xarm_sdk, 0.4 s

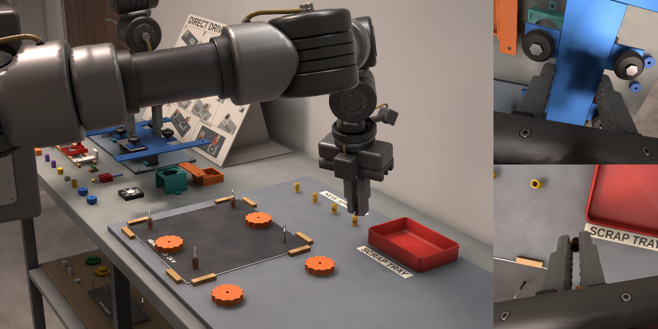R 645 -131 945, 17 11 -98, 53 -85 0, 9. L 403 276 975, 0 0 -100, -99 -13 0, 44. Camera 15 -1104 1456, 38 86 -36, 91 -41 -1
right.set_servo_cartesian([645.3, -131.2, 945.4, -179.8, -11.4, 31.9])
right.set_gripper_position(69)
left.set_servo_cartesian([402.6, 276.2, 974.9, -179.9, -0.2, -82.5])
left.set_gripper_position(337)

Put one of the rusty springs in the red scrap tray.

right.set_servo_cartesian([718.8, -164.8, 932.4, -180.0, -11.6, 19.8])
right.set_gripper_position(40)
left.set_servo_cartesian([402.5, 276.4, 975.5, -179.9, -0.2, -82.5])
left.set_gripper_position(260)
